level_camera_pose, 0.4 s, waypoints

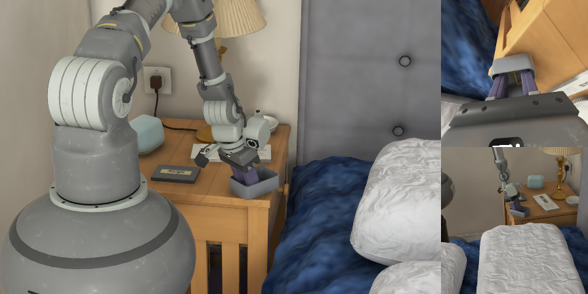R 57 811 1556, 27 94 20, -61 0 80, 30. Camera 1452, -1 42 91, 100 1 0
R514703639527594520439500580030

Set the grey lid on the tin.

R514693639527594521439500580030
